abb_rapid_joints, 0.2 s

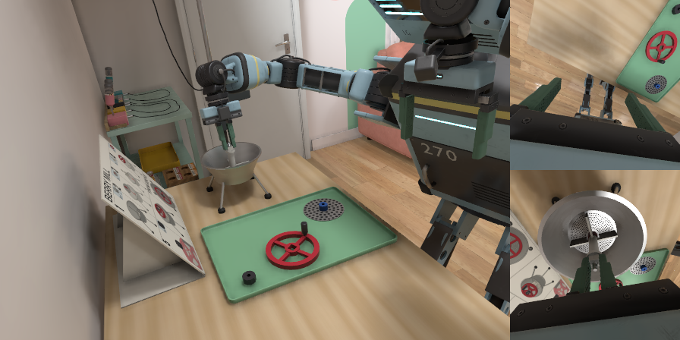R joints 149 77 -108 88 -70 96 -65, 473 -491 1030, 5 25 -97, -98 21 0, 15. L joints 158 31 -91 99 -53 103 -108, 414 124 1185, 0 0 -100, 0 -100 0, 110. Torso joints 386. Base. Camera 933 425 1442, -45 -77 -45, -82 56 -14
T_ROB_R: MoveAbsJ [149.4,76.7,-108.2,88.0,-70.0,96.3,-65.0], vmax, fine, tool0;
T_ROB_R: g_MoveTo 15.4;
T_ROB_L: MoveAbsJ [158.0,31.0,-91.2,99.1,-52.9,102.7,-108.0], vmax, fine, tool0;
T_ROB_L: g_MoveTo 110.0;
Set_torso [386.1];
Set_base [0.0,0.0,0.0];

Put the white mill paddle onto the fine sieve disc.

T_ROB_R: MoveAbsJ [149.4,76.7,-108.2,88.0,-70.1,96.3,-65.1], vmax, fine, tool0;
T_ROB_R: g_MoveTo 35.3;
Set_base [-0.1,-0.1,0.0];
